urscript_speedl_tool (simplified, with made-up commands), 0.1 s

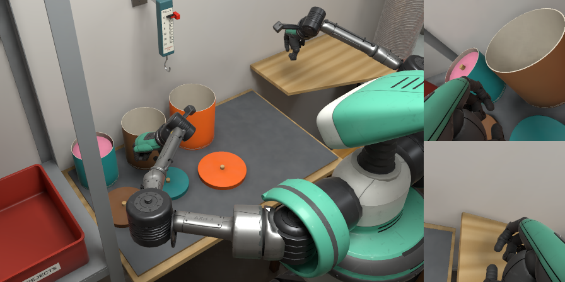R 285 848 1342, -1 100 5, -15 -5 99, 11, tips 17 29 106, 18 66 108, 6 43 74, -10 40 66, -22 39 60. L -161 994 974, -5 100 2, 92 6 -39, 11, tips 17 -28 106, 18 -66 108, 7 -44 74, -10 -40 66, -22 -39 59. Base. Camera 1111, 2 68 73, 100 -3 0

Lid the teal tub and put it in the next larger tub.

right: speedl(in_tool([0.000, 0.000, 0.000, 0.00, 0.00, 0.00]), a=5)
right: rq_move(226)
right: set_thumb([0.000, 0.000, 0.000])
right: set_index([0.000, 0.000, 0.000])
right: set_middle([0.000, 0.000, 0.000])
right: set_ring([0.000, 0.000, 0.000])
right: set_little([0.000, 0.000, 0.000])
left: speedl(in_tool([0.028, 0.119, 0.150, -0.01, 0.00, -0.10]), a=5)
left: rq_move(224)
left: set_thumb([0.000, 0.000, 0.000])
left: set_index([0.000, 0.000, 0.000])
left: set_middle([0.000, 0.000, 0.000])
left: set_ring([0.000, 0.000, 0.000])
left: set_little([0.000, 0.000, 0.000])
set_base([0.000, 0.000, 0.00])
